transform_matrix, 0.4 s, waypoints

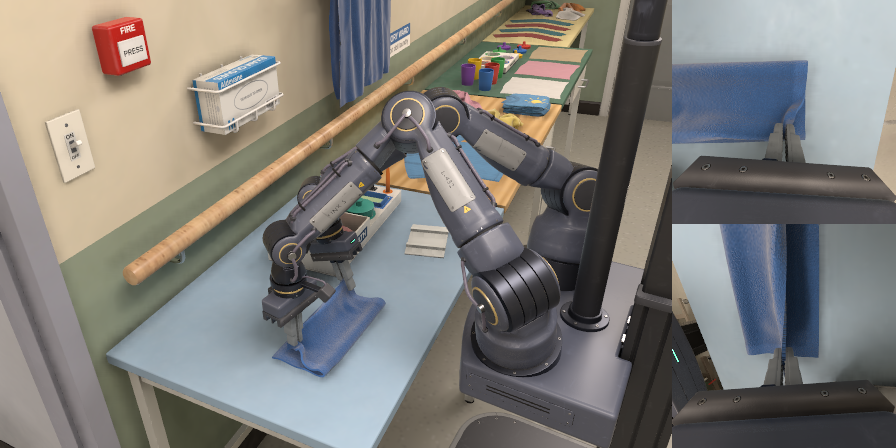R 456 93 43, -34 0 -94, 94 1 -34, 3. L 456 299 44, 0 -1 -100, 10 100 -1, 4. Base. Camera -128 1002 830, 48 -72 -50, -84 -53 -4
right matrix: -0.006 0.940 -0.342 0.456 1.000 0.006 -0.001 0.093 0.001 -0.342 -0.940 0.043; gripper: 0.003
left matrix: -0.995 0.098 0.001 0.456 0.098 0.995 -0.007 0.299 -0.002 -0.007 -1.000 0.044; gripper: 0.004
base: 0.000 0.000 0.000

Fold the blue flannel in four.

right matrix: -0.006 0.916 -0.402 0.472 1.000 0.004 -0.005 0.092 -0.003 -0.402 -0.916 0.027; gripper: 0.000
left matrix: -0.998 0.067 0.001 0.472 0.067 0.998 -0.002 0.300 -0.001 -0.002 -1.000 0.026; gripper: 0.000
